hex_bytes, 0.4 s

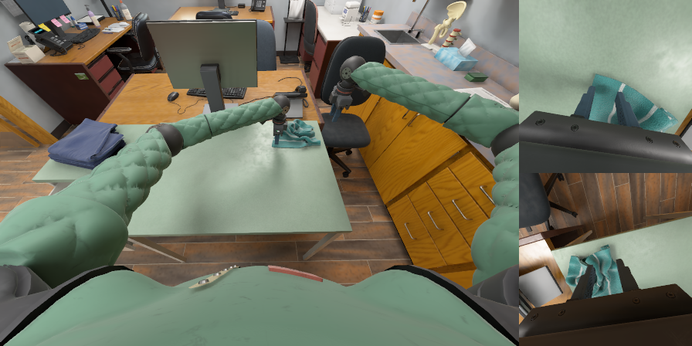R 352 522 696, 0 100 0, 1 0 -100, 39. L 93 674 699, 0 100 0, 7 0 100, 37. Base. Head 0 54. Camera 1514, 0 82 57, 100 0 0

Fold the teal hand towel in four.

800800800800800800A588288038CC808806878A9E800800800800800
